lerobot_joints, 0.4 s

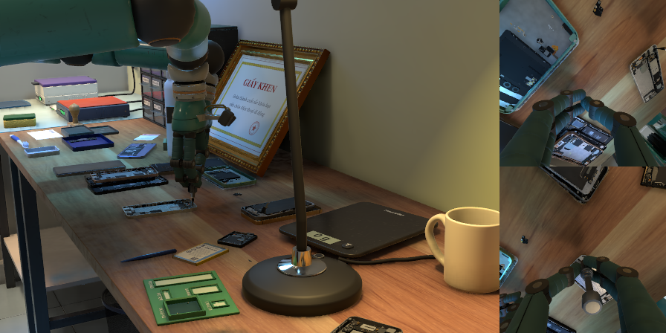R joints 116 56 -91 100 95 -75 -155, 516 -113 61, 1 0 -100, -74 -68 0, 3, tips 0 -9 145, 12 9 146, -12 13 145. L joints 105 33 -73 58 -79 91 -91, 563 42 38, -28 -12 -95, -70 -65 29, 0, tips 0 6 145, 12 -4 146, -12 -3 146. Torso joints 381. Base. Camera 71 -1256 391, 43 87 -25, 89 -45 -2
{"right_j1.pos": 115.6, "right_j2.pos": 55.7, "right_j3.pos": -90.7, "right_j4.pos": 99.6, "right_j5.pos": 95.3, "right_j6.pos": -74.8, "right_j7.pos": -154.6, "right_grip.pos": 2, "right_thumb_x.pos": 0.0, "right_thumb_y.pos": -9.4, "right_thumb_z.pos": 145.0, "right_index_x.pos": 11.5, "right_index_y.pos": 8.6, "right_index_z.pos": 145.6, "right_middle_x.pos": -11.5, "right_middle_y.pos": 12.9, "right_middle_z.pos": 145.4, "left_j1.pos": 105.3, "left_j2.pos": 33.5, "left_j3.pos": -72.9, "left_j4.pos": 58.5, "left_j5.pos": -78.8, "left_j6.pos": 91.1, "left_j7.pos": -90.9, "left_grip.pos": 0, "left_thumb_x.pos": 0.0, "left_thumb_y.pos": 5.7, "left_thumb_z.pos": 145.1, "left_index_x.pos": 11.5, "left_index_y.pos": -3.9, "left_index_z.pos": 146.2, "left_middle_x.pos": -11.5, "left_middle_y.pos": -3.2, "left_middle_z.pos": 146.3, "t1.pos": 381.0, "forward.pos": 0.0, "left.pos": 0.0, "turn_left.pos": 0.0}

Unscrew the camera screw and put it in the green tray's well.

{"right_j1.pos": 115.8, "right_j2.pos": 56.1, "right_j3.pos": -90.5, "right_j4.pos": 99.9, "right_j5.pos": 95.5, "right_j6.pos": -75.1, "right_j7.pos": -154.7, "right_grip.pos": 0, "right_thumb_x.pos": 0.0, "right_thumb_y.pos": 4.6, "right_thumb_z.pos": 138.1, "right_index_x.pos": 11.5, "right_index_y.pos": 2.6, "right_index_z.pos": 142.6, "right_middle_x.pos": -11.5, "right_middle_y.pos": -3.1, "right_middle_z.pos": 138.4, "left_j1.pos": 105.3, "left_j2.pos": 33.5, "left_j3.pos": -72.9, "left_j4.pos": 58.5, "left_j5.pos": -78.8, "left_j6.pos": 91.1, "left_j7.pos": -90.9, "left_grip.pos": 0, "left_thumb_x.pos": 0.0, "left_thumb_y.pos": 3.9, "left_thumb_z.pos": 144.4, "left_index_x.pos": 11.5, "left_index_y.pos": -2.4, "left_index_z.pos": 145.4, "left_middle_x.pos": -11.5, "left_middle_y.pos": -1.6, "left_middle_z.pos": 145.9, "t1.pos": 381.0, "forward.pos": 0.0, "left.pos": 0.0, "turn_left.pos": 0.0}
